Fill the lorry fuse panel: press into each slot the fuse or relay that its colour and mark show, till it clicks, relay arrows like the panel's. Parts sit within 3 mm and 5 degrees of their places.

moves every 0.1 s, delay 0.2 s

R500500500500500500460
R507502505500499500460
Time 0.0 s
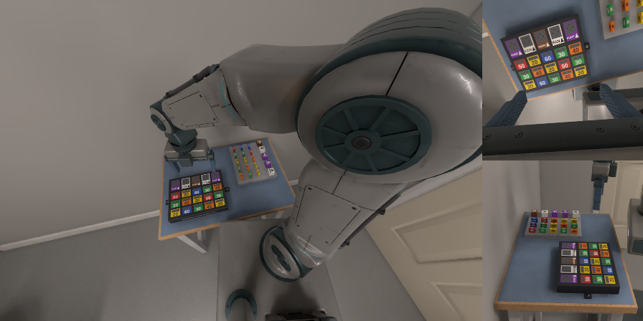C554 R461616323500600500600500506110e526518278

R519506513500499500460
R531511521500498500469
R540514527500497500500
R544515531500497500500
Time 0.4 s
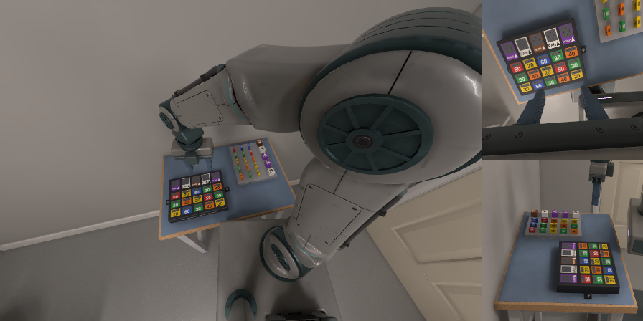C554 R468618328500600500600500508039e527518278

R545516532500497500500
R545517531500497500500
R545518531501497499500
R545519531501497499500
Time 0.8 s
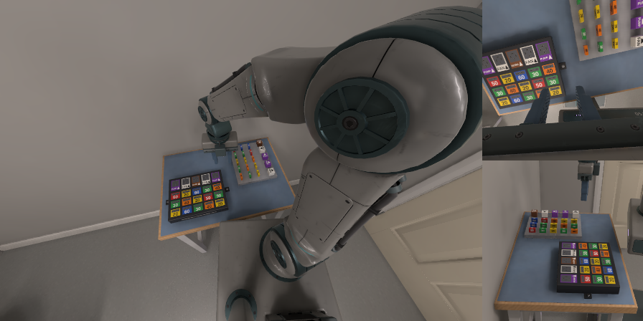C554 R487625342499600499599501512039e529518282

R544519530500497500500
R544520530500497500500
R544521531501497499500
R543523530501497499500
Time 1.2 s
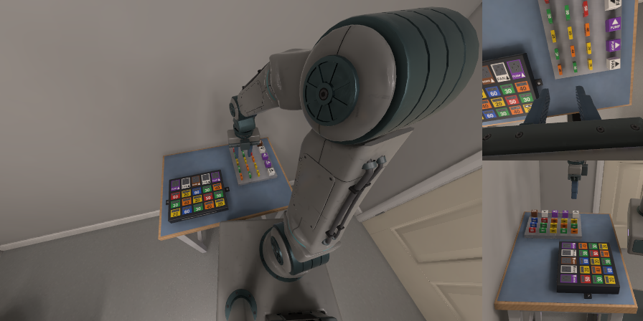C554 R505633355499600499599501517039e530520291

R542525529500497500500
R541528528500497500500
R538532526500497500500
R528533520501497499500
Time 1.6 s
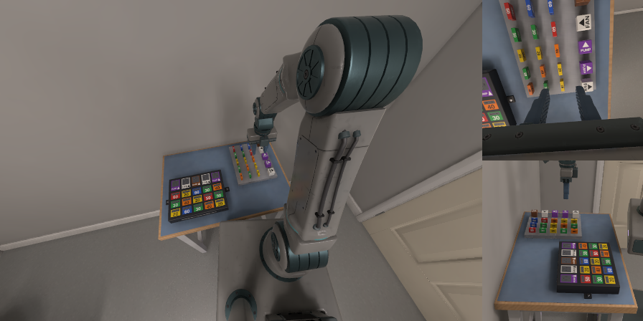C554 R523644368500600499598501521039e532524305

R517531512501497499500
R507521505
R502509501
hold
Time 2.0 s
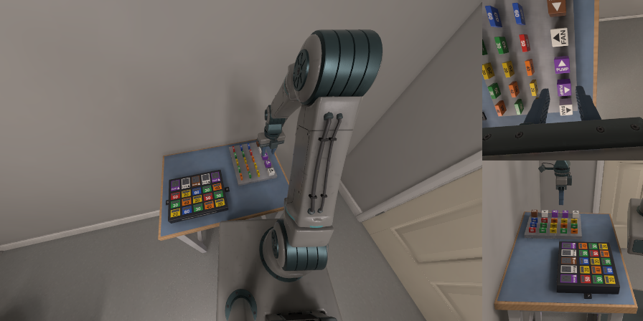C554 R532656374500600500597500525039e535530317

hold
R500501499
R501507494
R502514489
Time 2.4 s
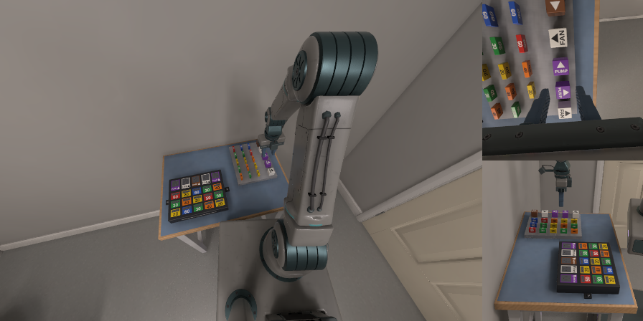C554 R532657374500600500597500525039e535530318

R502518489
R502520491500501501500
R501521495
R500519498
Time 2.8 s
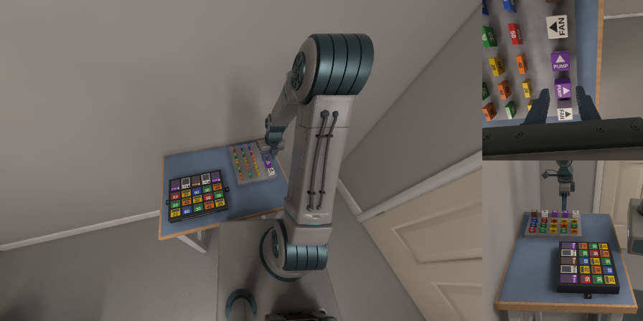C554 R533664369500600500597500525039e535532321

R500515500
R500510500
R500505500
hold
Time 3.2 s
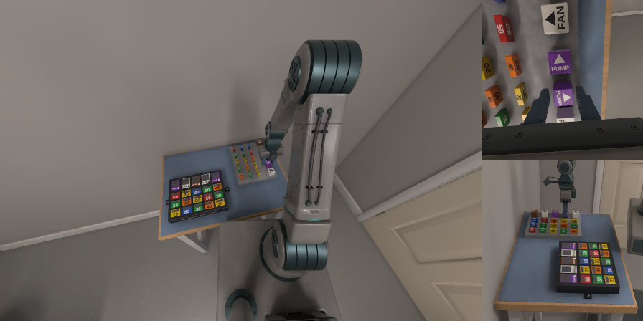C554 R533671369500600500597500524039e535535326

hold
R500500500500500500461
hold
hold
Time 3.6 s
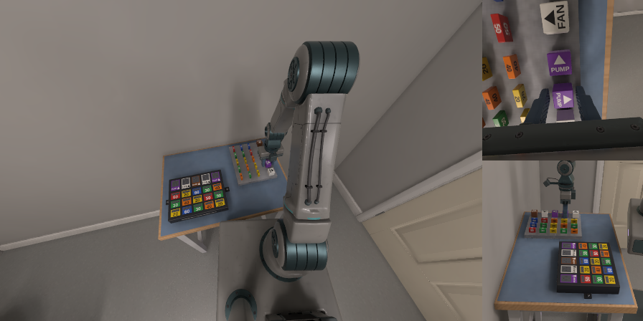C554 R533671369500600500597500524027e535536326

hold
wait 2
R500485500
R498470499500499500500
R488459496500494500500
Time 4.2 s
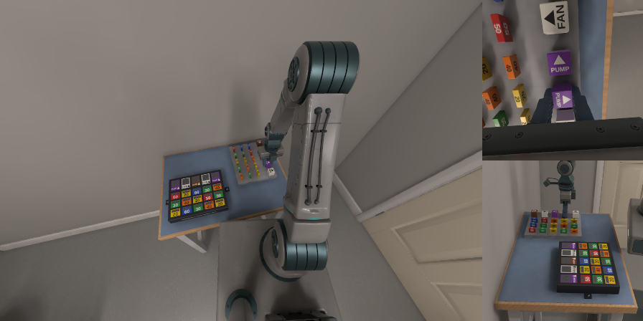C554 R533671369500600500597500524026e535534324

R474460493500487500500
R458471489500482499500
R447486486500479500500
R442496485499478500500
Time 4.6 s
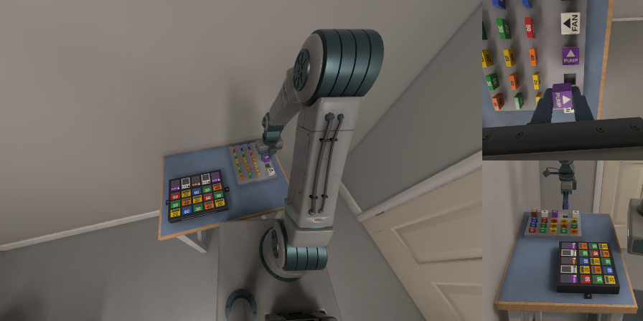C554 R525655367500600501593500536026e532527311

R442499485499477500500
R441500485500477500500
R441500485500478501500
R441500485500478501500
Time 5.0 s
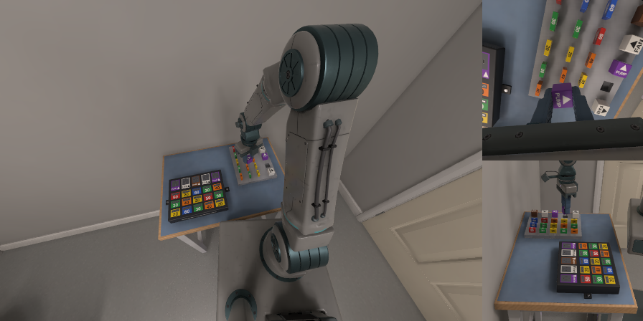C554 R501653360500600500576500565026e525527309

R441500485500477501500
R441500484500477500500
R441500484500478500500
R441500485500478501500
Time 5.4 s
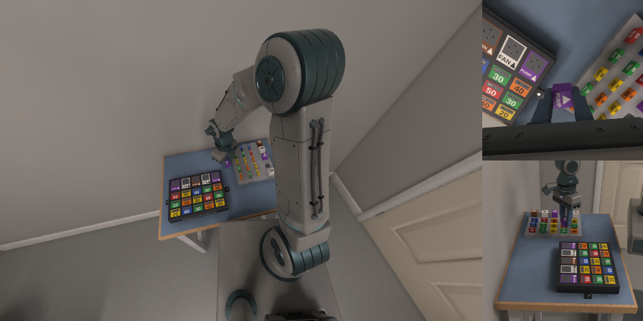C554 R476653353500600500551500586026e516529311

R442500485500477501500
R442500485500477501500
R441500485500478500500
R442501485500478500500
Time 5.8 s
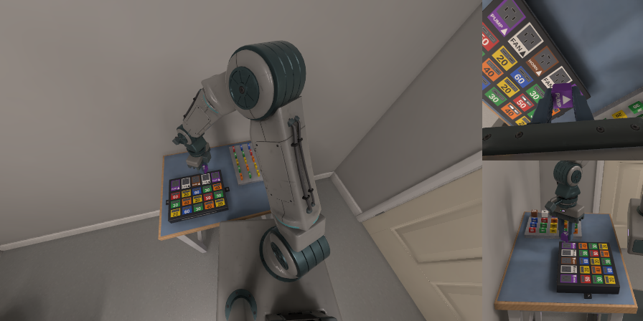C554 R451653346500600500519500598026e505534314

R444504485500478501500
R456512488500480501500
R471519492501484500500
R486516497501491500500
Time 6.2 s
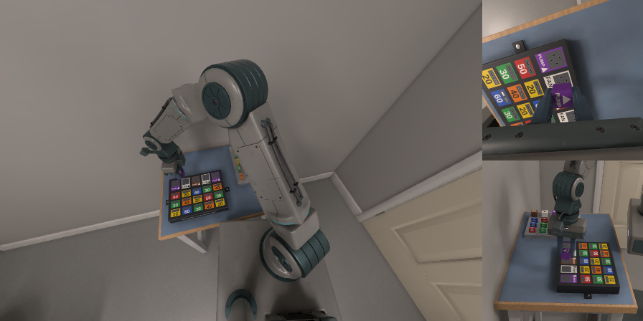C554 R427654339499600499487501599026e492543317

R496509499500497501500
hold
R501501500
hold
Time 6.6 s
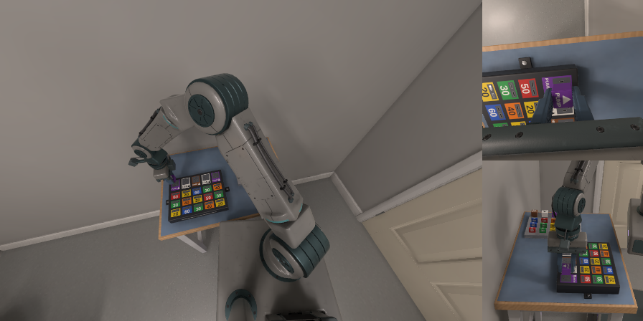C554 R422660338499600500475500597026e489546319

hold
R502504501
R503509500
R502507500
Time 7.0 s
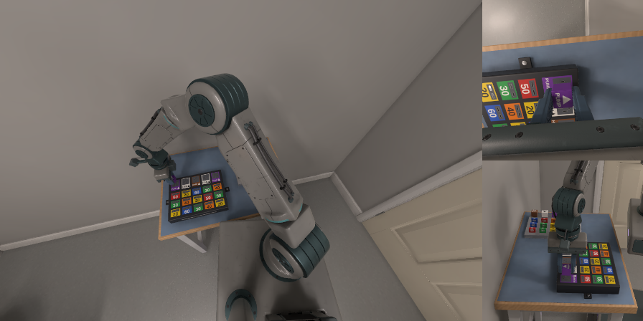C554 R422660338499600500475500597026e489546319

R501502500
hold
hold
R500503500
R500507500
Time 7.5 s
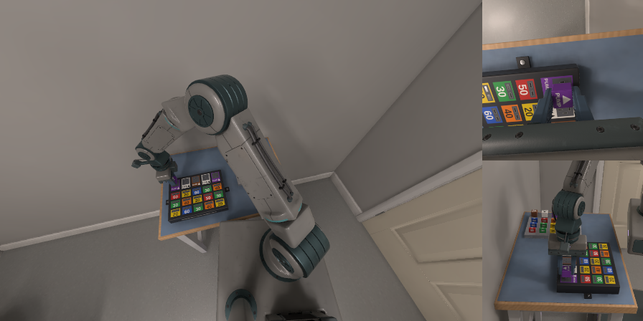C554 R422662338499600500475500597026e488547320

R500510500500499500500
R500512500
R500516500
R500520500
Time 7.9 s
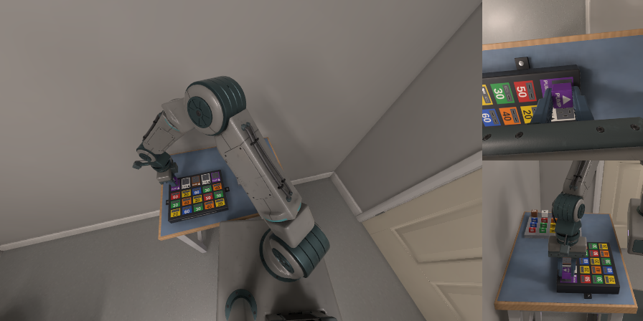C554 R422665338499600500475500597026e487549321

R500520500
hold
hold
R501508500
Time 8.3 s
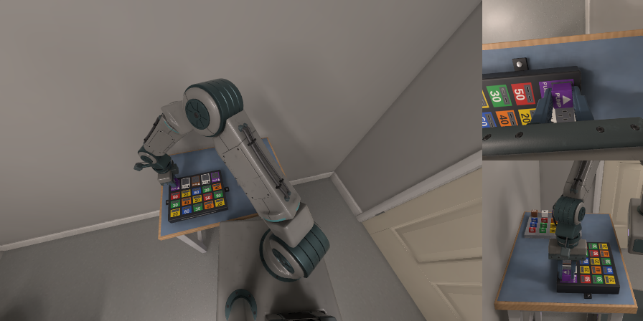C554 R422667338499600500475500597026e485550321

R501500500
R501499500
hold
hold
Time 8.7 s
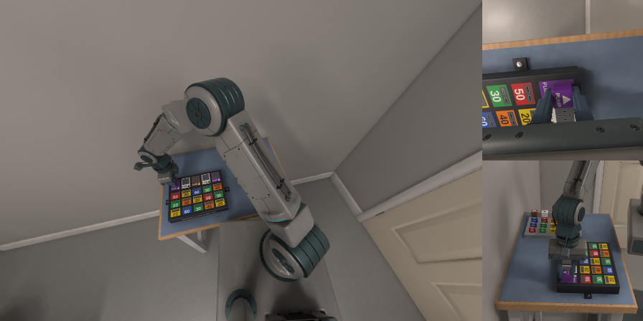C554 R422666338499600500475500597026e487549320

R501499500500500500510
R501499500500500500509
hold
R500499500
hold
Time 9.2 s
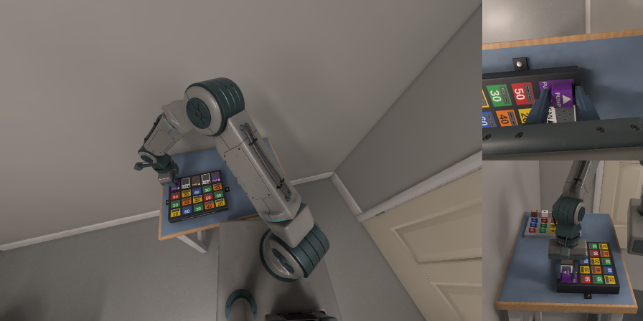C554 R423666338499600500475500597035e487549321

hold
hold
R500486500
R504473502500501500500
R522473511500506500500
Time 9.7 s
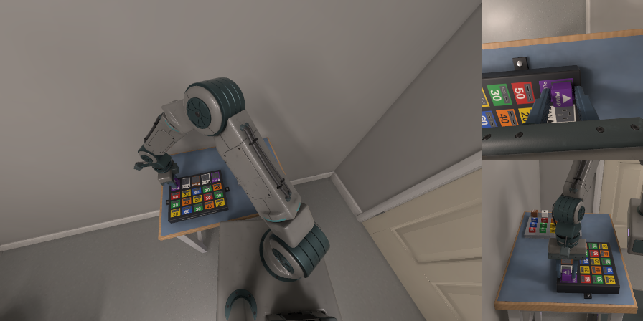C554 R423664338499600500475500597035e488548320

R542484521500512500500
R553493527500518500500
R555498527500521500503
R554500527499523499500
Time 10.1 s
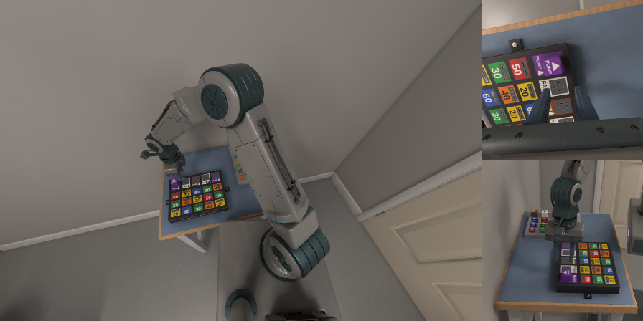C554 R437656346499600500491500600035e499540318

R554500528499523499500
R555500527500523500500
R555500527500523500500
R555500527500522499500
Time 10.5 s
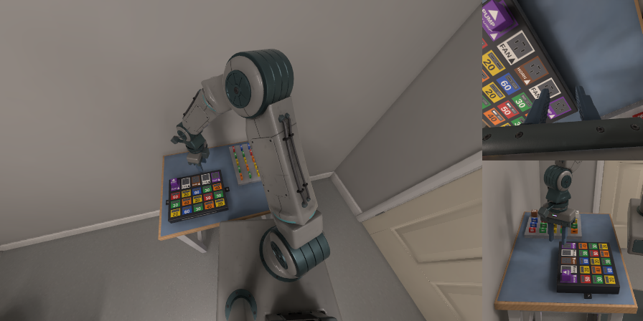C554 R460656357499600500524500597038e510535319

R554500528500522500500
R554500527500523500500
R555500527500523499500
R554500528500522499500
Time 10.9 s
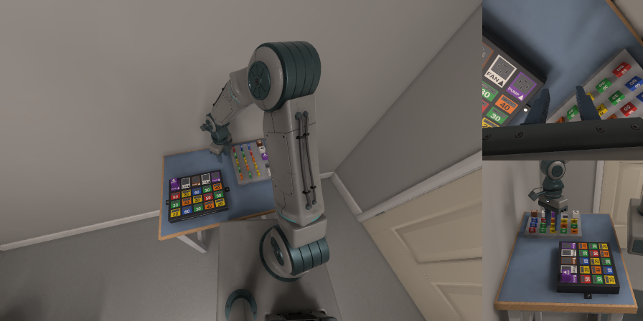C554 R483656370499600500555500583038e519534321

R554500528500522500500
R555500527500523500500
R555501527500523500500
R552505526500523500500
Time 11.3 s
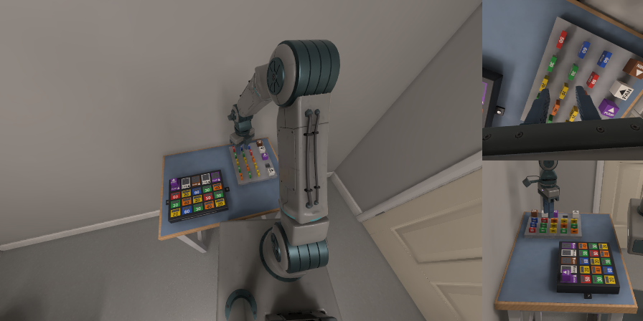C554 R506656382500600500579500561038e527535324

R548511524500522499500
R534519517500519499500
R519523510500516500500
R507516504500510500500
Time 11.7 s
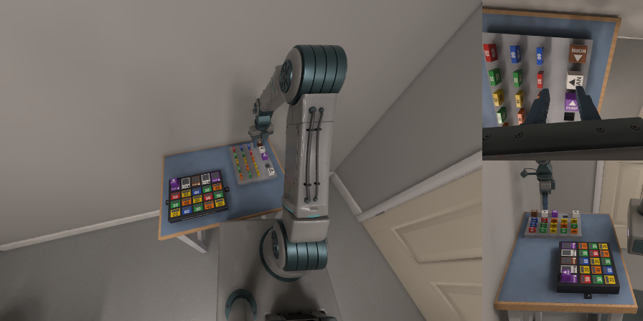C554 R525661392500600500595500533038e533539331

R502506501
hold
hold
R499508500
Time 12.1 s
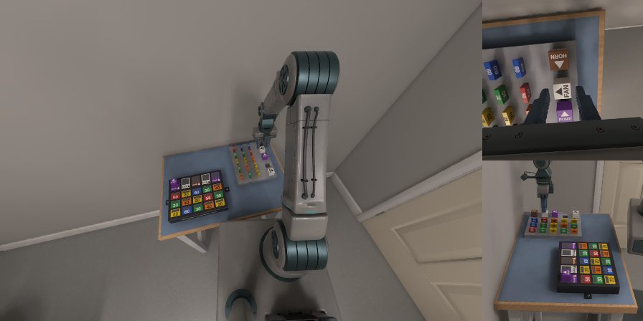C554 R527665393500600500597500524038e533542333

R499515499
R500516500
R500511500
hold
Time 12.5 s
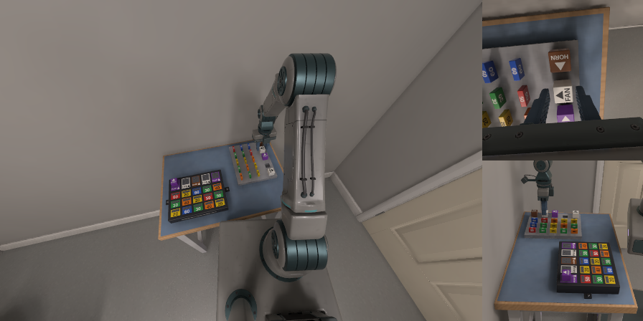C554 R527670393500600499597500524038e533544336

R500502500
hold
R500500500500500500461
hold
hold
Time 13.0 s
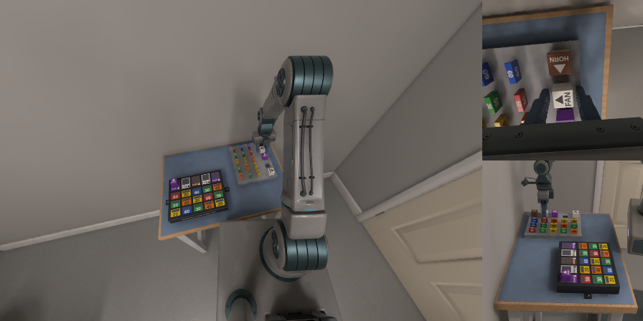C554 R527671393500600500597500524038e533545337

hold
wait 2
R501485500
R498469499500501500500
R487459492501506500500
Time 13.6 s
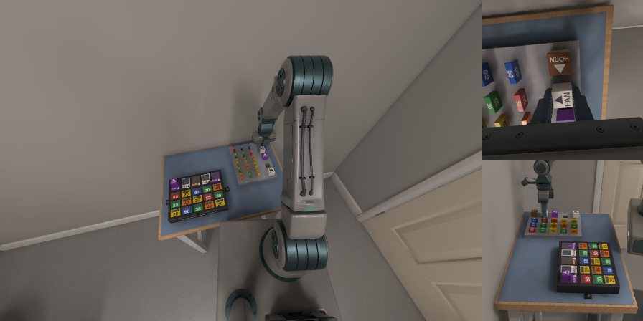C554 R527671392500600499597500524026e533544335

R474460485500513500500
R459472478500520500500
R448486473499524500500
R443496470499525500500
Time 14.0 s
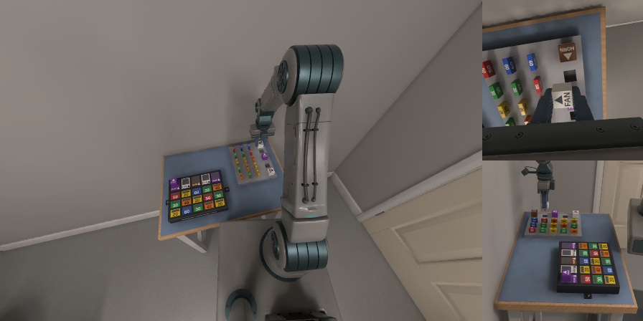C554 R519654389500600500599500511026e527535324

R443499470500525500500
R444500469500525500500
R443500470500525501500
R443500469500526501500
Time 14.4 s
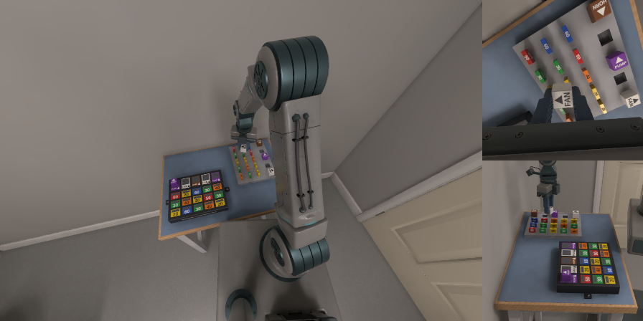C554 R496653375500600500597500475026e514532316

R444500469500526500500
R443500469500525500500
R443500470500525501500
R444500470500526501500
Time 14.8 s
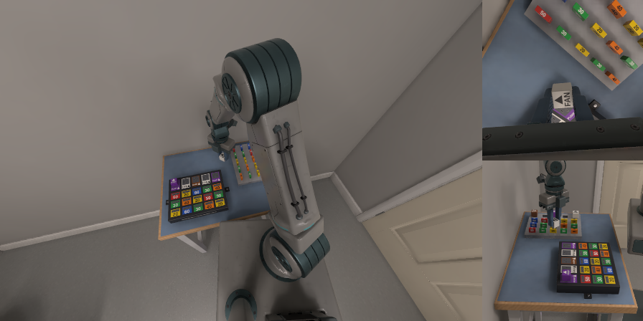C554 R472653362500600500581500441026e502532308

R444500470500526500500
R444503470500525500500
R447508471500525501500
R462518479500523501500
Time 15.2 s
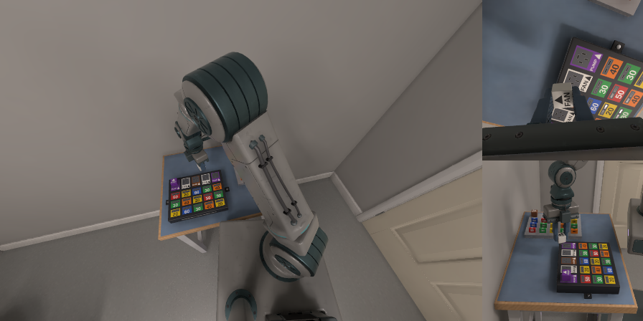C554 R448653349500600500554500416026e489535300

R478525488500518501500
R491521496500511500500
R498511499
R500503500
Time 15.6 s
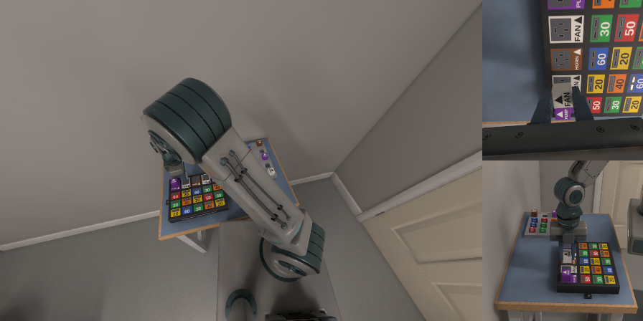C554 R434661341500600500526500404026e479541297

hold
hold
hold
R501500501
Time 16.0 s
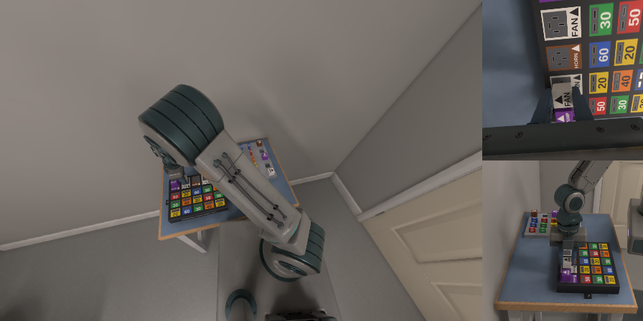C554 R434662341500600500525500403026e479542297

R501501501
R500504501
R500506500
R500509500
R500511500
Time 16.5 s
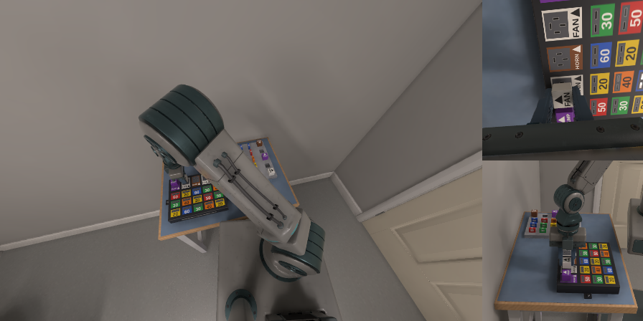C554 R434664341500600500525500403026e478542298

R500516500
R500520500
R500519500
R500516500
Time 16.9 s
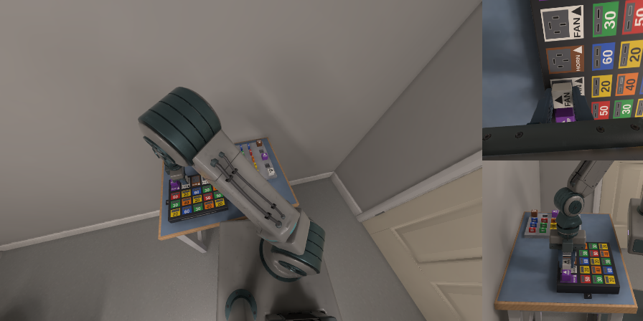C554 R433666342499600500525501403026e476544300

hold
hold
R500508500500500500500
R500500500
R500499500
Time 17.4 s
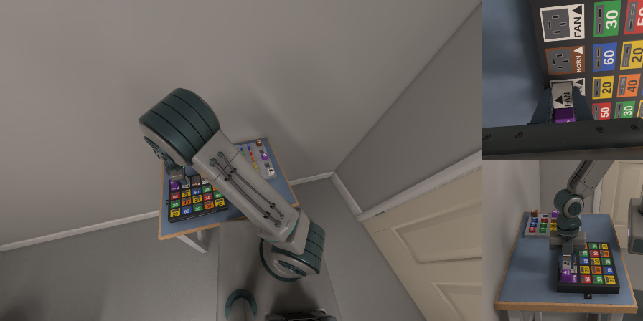C554 R434666342499600500525500403026e476544299

R500498500
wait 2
R500498500500500500510
R500498500500500500509
hold
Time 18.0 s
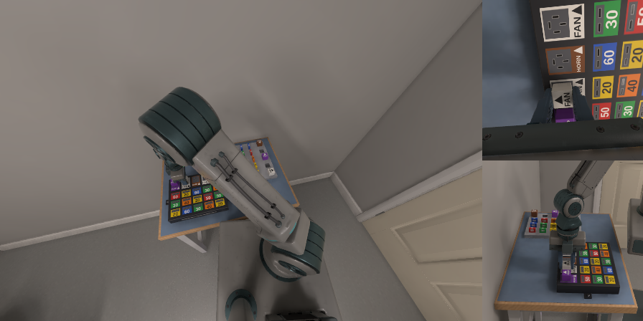C554 R434666341499600500525500403026e477543299

hold
hold
hold
R501486500
R505473503
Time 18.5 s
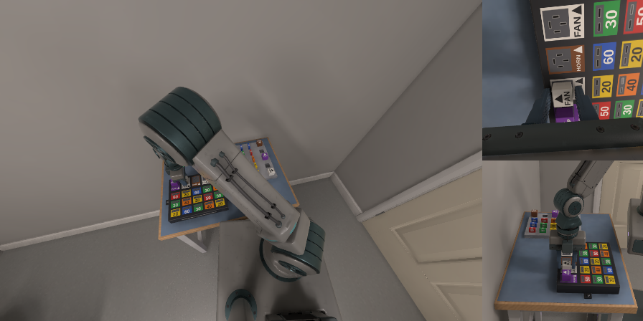C554 R434666341499600500525500403035e477543299

R521474514
R540485527
R551494535
R553497536500500500503
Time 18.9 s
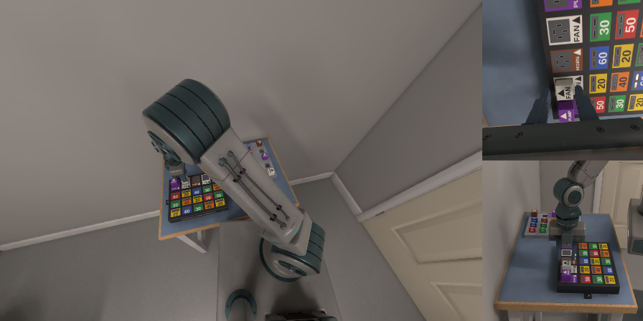C554 R440657345499600500525501403035e485538299

R553499536
R553500537
R554501536
R553500536
